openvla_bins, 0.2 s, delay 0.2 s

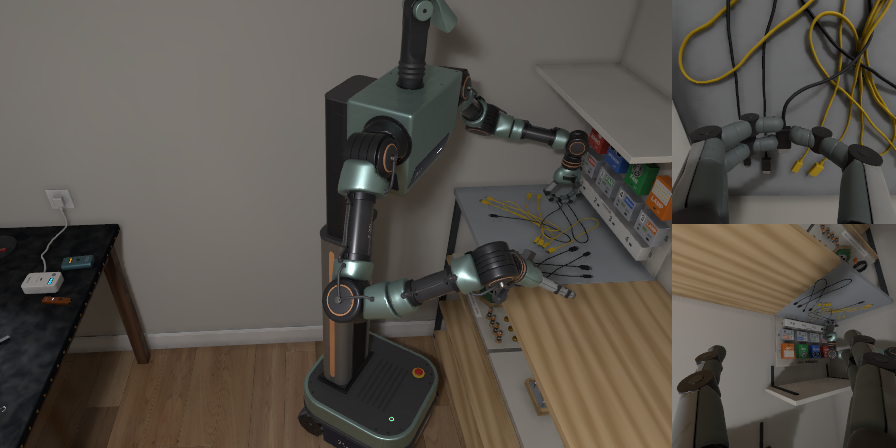R 452 114 1151, 65 16 74, -61 -48 64, 126, tips 0 -75 146, 12 74 147, -12 74 147. L 794 -78 1842, 0 80 60, -100 0 0, 8, tips 0 14 129, 12 -9 129, -12 -13 131. Base. Camera 1096, 0 -80 -60

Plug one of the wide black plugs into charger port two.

128 128 128 128 128 128 255 128 128 128 128 128 128 128 128 128 134 130 124 130 152 146 0 128 128 128 128 128 128 128 128 128 128 128 128
